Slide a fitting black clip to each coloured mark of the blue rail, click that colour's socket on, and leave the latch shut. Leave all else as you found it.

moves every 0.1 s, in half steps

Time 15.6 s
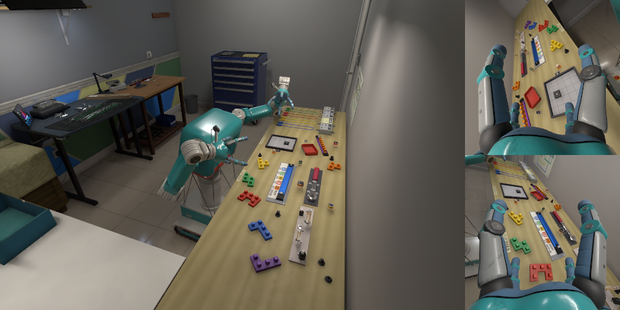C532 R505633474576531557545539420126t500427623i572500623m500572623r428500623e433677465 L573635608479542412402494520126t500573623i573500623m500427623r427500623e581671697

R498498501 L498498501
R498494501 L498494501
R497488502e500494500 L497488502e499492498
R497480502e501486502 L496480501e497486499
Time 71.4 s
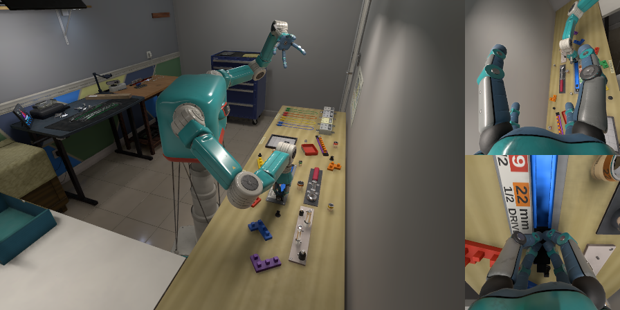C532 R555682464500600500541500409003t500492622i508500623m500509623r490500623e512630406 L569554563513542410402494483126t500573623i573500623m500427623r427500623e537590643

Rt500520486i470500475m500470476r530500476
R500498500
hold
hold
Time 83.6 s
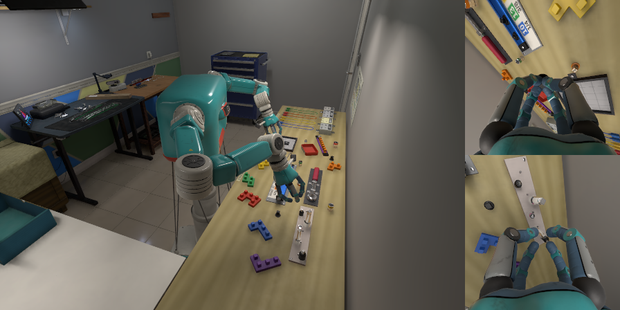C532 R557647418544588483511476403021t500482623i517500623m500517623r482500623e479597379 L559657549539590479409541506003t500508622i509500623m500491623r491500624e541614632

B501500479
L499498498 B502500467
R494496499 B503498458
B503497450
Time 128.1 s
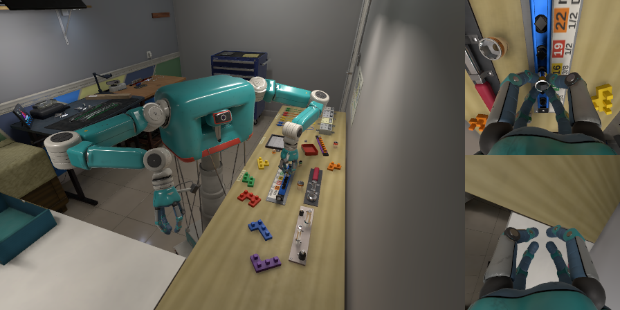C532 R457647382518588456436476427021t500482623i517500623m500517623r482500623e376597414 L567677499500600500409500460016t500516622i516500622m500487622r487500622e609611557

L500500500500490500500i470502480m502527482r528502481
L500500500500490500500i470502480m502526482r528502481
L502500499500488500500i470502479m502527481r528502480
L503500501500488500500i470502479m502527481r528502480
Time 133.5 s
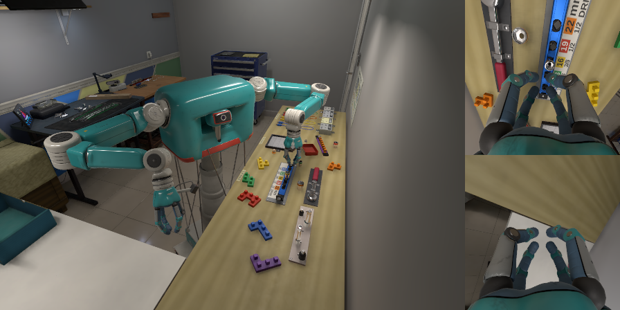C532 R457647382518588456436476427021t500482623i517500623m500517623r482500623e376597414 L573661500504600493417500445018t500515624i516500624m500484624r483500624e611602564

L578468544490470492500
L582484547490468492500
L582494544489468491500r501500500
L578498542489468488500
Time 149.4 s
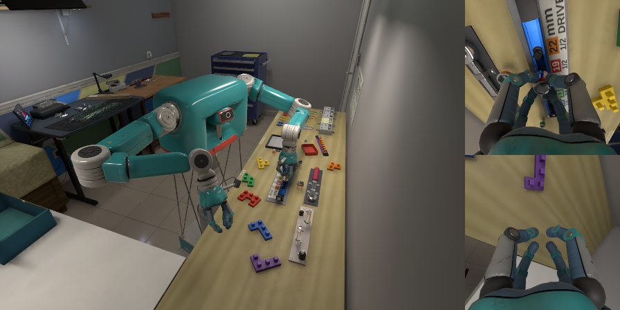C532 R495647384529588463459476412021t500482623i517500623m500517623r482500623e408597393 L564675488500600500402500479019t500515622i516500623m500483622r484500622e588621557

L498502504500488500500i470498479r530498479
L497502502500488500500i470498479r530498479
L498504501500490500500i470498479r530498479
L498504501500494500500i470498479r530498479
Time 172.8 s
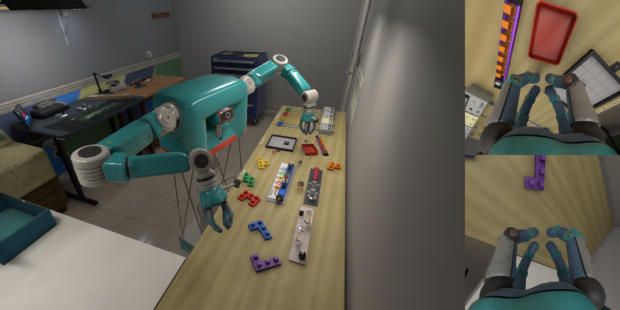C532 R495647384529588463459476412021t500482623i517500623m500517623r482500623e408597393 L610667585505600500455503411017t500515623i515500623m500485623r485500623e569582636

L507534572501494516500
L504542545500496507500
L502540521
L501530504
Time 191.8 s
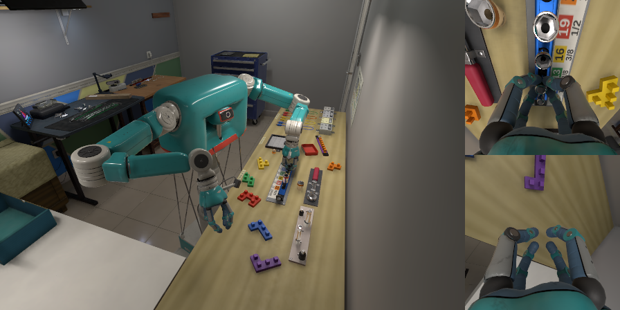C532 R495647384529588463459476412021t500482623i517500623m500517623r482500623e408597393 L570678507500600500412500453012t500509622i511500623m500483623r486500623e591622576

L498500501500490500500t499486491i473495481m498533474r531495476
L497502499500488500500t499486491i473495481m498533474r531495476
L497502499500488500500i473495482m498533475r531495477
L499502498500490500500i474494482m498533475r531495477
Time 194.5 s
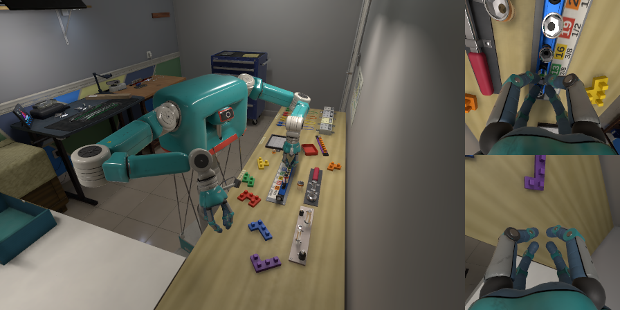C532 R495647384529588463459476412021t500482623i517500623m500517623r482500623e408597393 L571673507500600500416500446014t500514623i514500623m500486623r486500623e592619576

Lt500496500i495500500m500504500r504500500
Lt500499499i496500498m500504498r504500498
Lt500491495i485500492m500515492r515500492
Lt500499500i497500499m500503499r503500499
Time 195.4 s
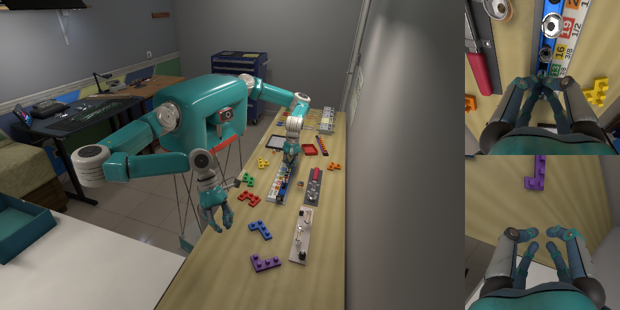C532 R495647384529588463459476412021t500482623i517500623m500517623r482500623e408597393 L571674507500600500416500446004t500509622i508500622m500492622r492500622e591620576

L500512500i497500499r503500499
L499516503t500494497i491500496m500509495r508500496
L499518503t500500501i502500501m500498501r498500502
L499520503r497500502
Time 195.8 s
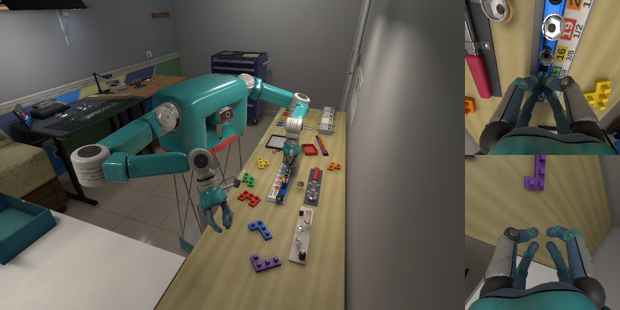C532 R494647384529588463459476412021t500482623i517500623m500517623r482500623e408597393 L571675507500600499416500446002t500508622i506500621m500493621r494500621e591621576

L501524504
L500524507m500497502r496500502
Li503500502m500496503r495500503
Lt500501501m500495503
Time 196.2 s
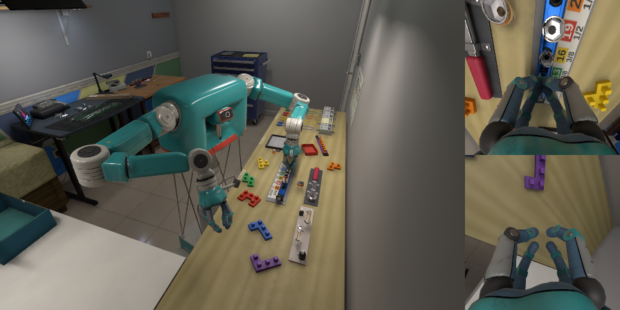C532 R494647384529588463459476412021t500482623i517500623m500517623r482500623e408597393 L571675506501600499416500446002t500508623i507500621m500493621r493500621e591621576

Li504500503m500494503r494500503
Lr493500504
Li505500503m500493504
L500526507t500502501m500493504r492500504
L500530507i506500503m500492504r491500504
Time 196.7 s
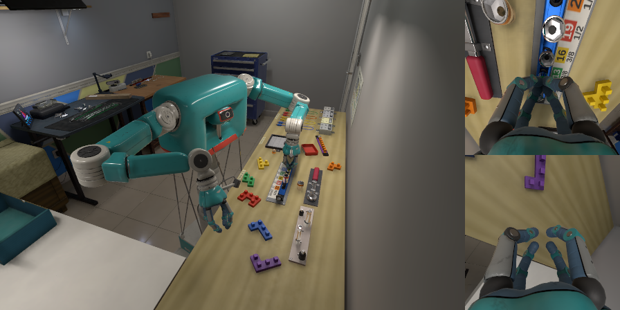C532 R494647384529588463459476412021t500482623i517500623m500517623r482500623e408597393 L571676506501600499416500446003t500509623i508500622m500493622r493500622e591621576

L500534507i506500504m500492504r491500504
L503498501500500500500r491500504
L501498502m500491505r491500505
L500502500i502500501m500495503
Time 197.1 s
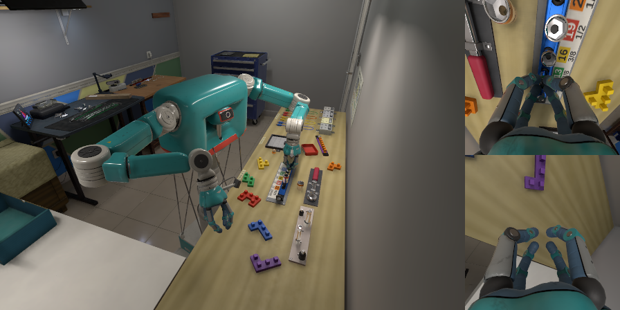C532 R495647384529588463459476412021t500482623i517500623m500517623r482500623e408597393 L572676506501600499416500446010t500510624i512500625m500486625r489500624e591621577

Lt500499499i498500498m500502499r496500502
Li497500498m500505497
Lr496500502
L497498502t500506500i504500499m500498498r490500502
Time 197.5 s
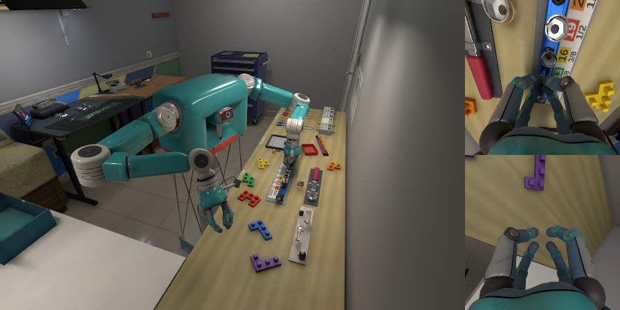C532 R495647384529588463459476412021t500482623i517500623m500517623r482500623e408597393 L572676506501600499416500446007t500509623i510500624m500489624r490500624e591621576

L497490502t500514500i513500499m500488499r479500501
L499480496499502498500t500522500i521500500m500479500r468500499
L508464473494506494500t500520500i522500500m500479500r472500498
L517458446491512494500r488500498
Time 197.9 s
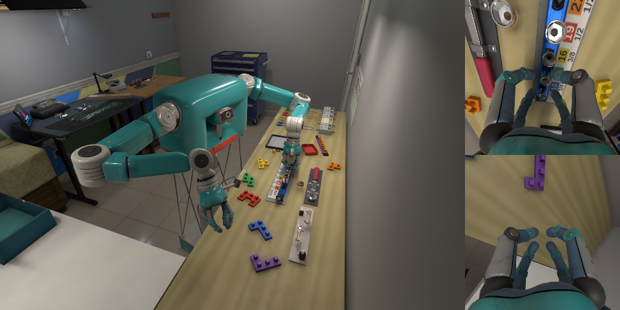C532 R495647384529588463459476412021t500482623i517500623m500517623r482500623e408597393 L572672504503600497415501448043t500529623i527500623m500473623r465500624e592619575

L524472424495518496500t500506500m500492500r499500499
L526490416501522502500
L524502421508518504500
L520508436509512506500
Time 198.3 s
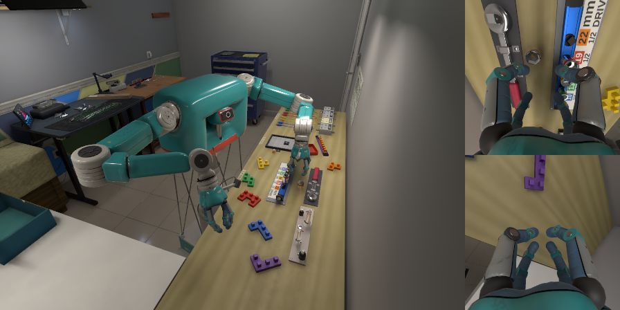C532 R495647384529588463459476412021t500482623i517500623m500517623r482500623e408597393 L578669487501600498408500460056t500535623i535500623m500465623r464500623e590616559

R498498501 L512516463505506504500
L504520485
L501516497
hold
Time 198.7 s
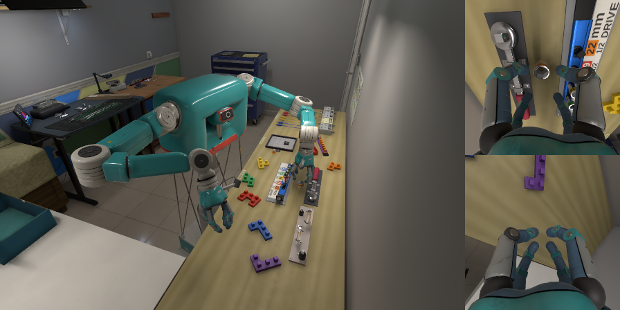C532 R495647384529588463459476412021t500482623i517500623m500517623r482500623e408597393 L580673482500600500407500463056t500535623i535500623m500465623r464500623e588617553

L498500501
hold
hold
L500500500t500499500i499500500m500501500r501500500
L501504497t500495500i496500500m500504500r504500500
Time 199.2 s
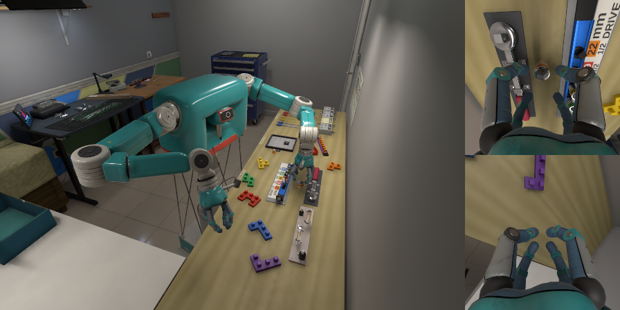C532 R495647384529588463459476412021t500482623i517500623m500517623r482500623e408597393 L580674481500600500407500462056t500535623i535500623m500466623r464500623e588617553

L499508496
L498510497t500495500i496500500m500504500r504500500
L498512497t500495500i496500500m500504500r504500500
L499514498502502499500t500496500i496500500m500504500r504500500
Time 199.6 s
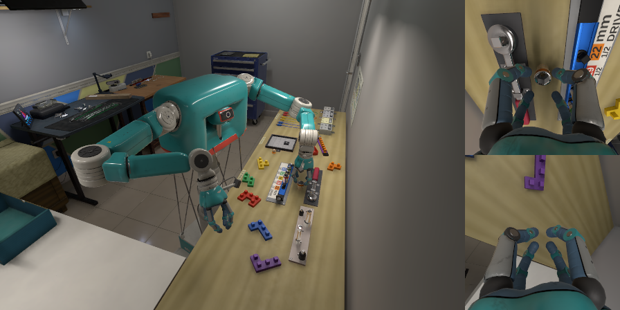C532 R495647384529588463459476412021t500482623i517500623m500517623r482500623e408597393 L580677480500600500407500463044t500528623i530500623m500470623r469500623e587618552

L497518499t500495500i496500500m500504500r504500500
L497520499500500500500t500496500i496500500m500504500r504500500
L500516500t500496500i496500500m500504500r504500500
L501512502t500496500i496500500m500504500r504500500
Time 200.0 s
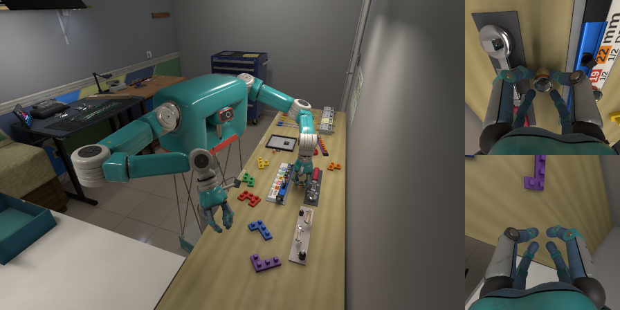C532 R495647384529588463459476412021t500482623i517500623m500517623r482500623e408597393 L580681480500600501407500463035t500523623i526500623m500475623r473500623e586620552

Lt500496500i496500500m500504500r504500500
Lt500495500i496500500m500504500r504500500
Lt500495500i496500500m500504500r504500500
Lt500497500i496500500m500504500r504500500
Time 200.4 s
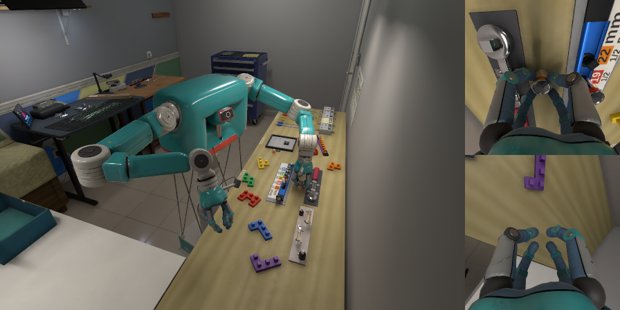C532 R495647384529588463459476412021t500482623i517500623m500517623r482500623e408597393 L580682480500600500407500463027t500519623i522500623m500478623r478500623e586621552

Lt500501500i496500500m500499500r504500500
L498498501i498500500r504500500
Li501500500r504500500
Lt500490496i488500495m500513495r510500495
Lt500483491i477500488m500524488r521500488
Lt500483491i476500487m500524488r521500488
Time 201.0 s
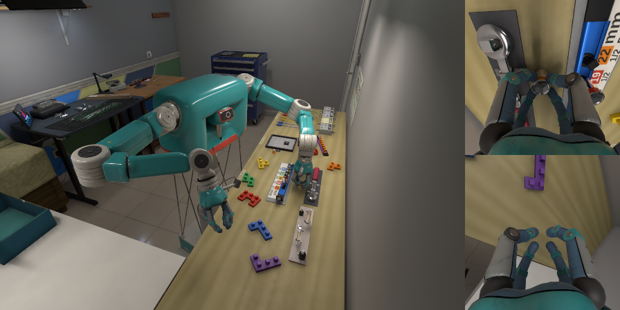C532 R495647384529588463459476412021t500482623i517500623m500517623r482500623e408597393 L580682480500600501407500463024t500517622i520500623m500479623r482500622e586621552

Lt500485492
Lr519500490
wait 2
L498488501
L498478501
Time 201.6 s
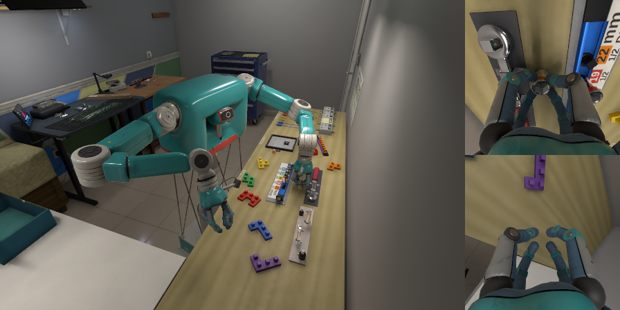C532 R495647384529588463459476412021t500482623i517500623m500517623r482500623e408597393 L580681480500600501407500463024t500517622i520500623m500479623r482500622e586620552

L497452502499500498500
L488432503496498498500
L461434507493496497500t500483491i475500485m500526485r522500487
L435454510496496498500t500481489i472500482m500529483r524500485
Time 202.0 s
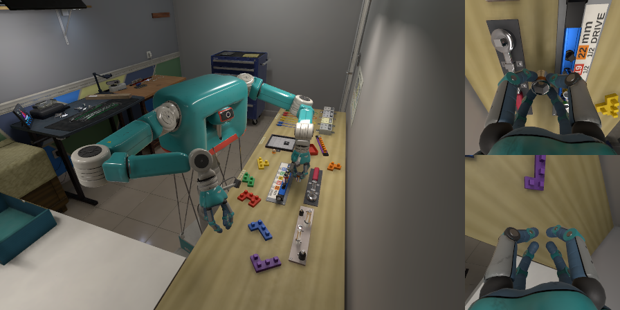C532 R495647384529588463459476412021t500482623i517500623m500517623r482500623e408597393 L574669481502600497408500461024t500516622i520500623m500479623r482500622e588615553

L427476510503496501500t500480488i469500480m500531481r527500483e493508490
L435496507507496503500
L456512506505498504500
L474516505
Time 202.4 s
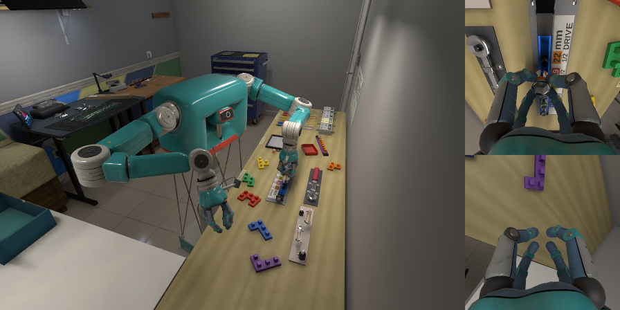C532 R495647384529588463459476412021t500482623i517500623m500517623r482500623e408596393 L562669483500600500409500459023t500516622i519500622m500479622r483500622e586618551

L489512502
L496504501
L498500501
hold
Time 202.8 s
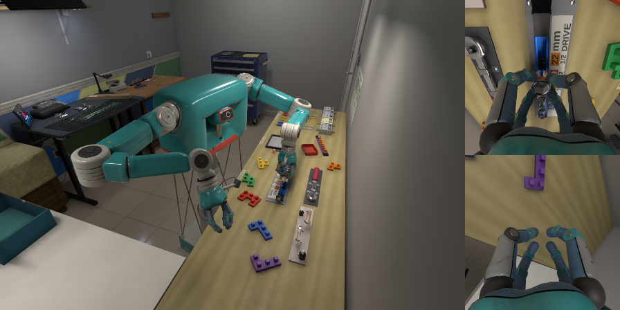C532 R495647384529588463459476412021t500482623i517500623m500517623r482500623e408597393 L561671483500600500409500459023t500516622i519500622m500479622r483500622e586619550

hold
hold
L497500495500506500500
L493504490499510498500
L492506488499512498500
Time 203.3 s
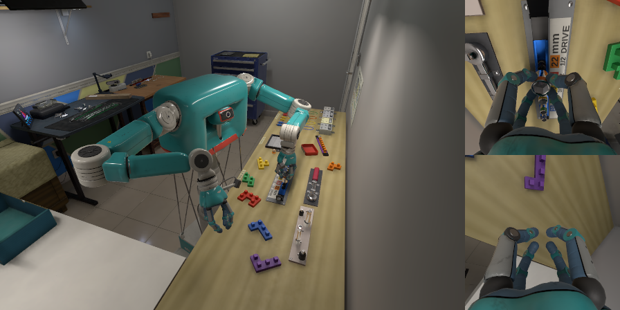C532 R495647384529588463459476412021t500482623i517500623m500517623r482500623e408597393 L560672481500600500407500464023t500516622i519500622m500479622r483500622e585619549

L493510490500512500500
L496512493500508500500i470499480m500531480r526499484
L495512496500504500500
L497506499
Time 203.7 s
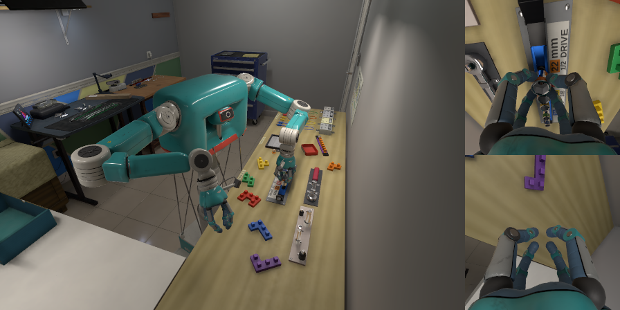C532 R495647384529588463459476412021t500482623i517500623m500517623r482500623e408596393 L560675480500600500405500469023t500516622i519500622m500479622r483500622e584620548

hold
hold
L499500503500498500500
L498500504500494500500
L498500504500490500500
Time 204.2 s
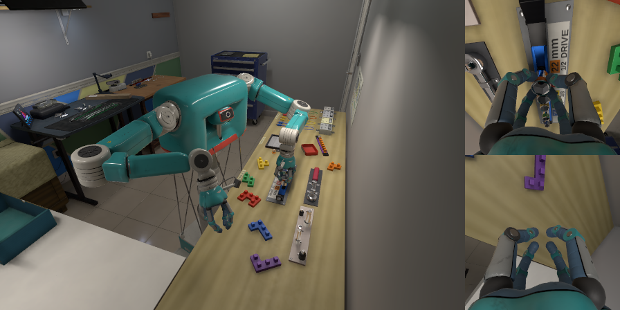C532 R495647384529588463459476412021t500482623i517500623m500517623r482500623e408597393 L560675480500600500405500467023t500516622i519500622m500479622r483500622e584620548

L497500502500488500500
L497500499500488500500
L497500499500490500500
L500500500501490502500
